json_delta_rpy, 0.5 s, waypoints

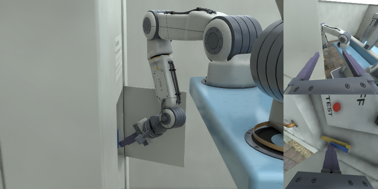R 564 -515 970, 69 -48 -55, 50 -24 83, 0. L 553 53 1498, -39 -82 -43, -92 37 14, 80. Camera 468 572 1419, 3 -97 -24, -100 -2 -1

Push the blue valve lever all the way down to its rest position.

{"right": {"position": {"x": -2.0, "y": 4.4, "z": 5.8}, "rotation": {"roll": 0.5, "pitch": -0.5, "yaw": 1.5}}, "left": {"position": {"x": 0.3, "y": -0.7, "z": -0.4}, "rotation": {"roll": 0.0, "pitch": 0.0, "yaw": -0.1}}}
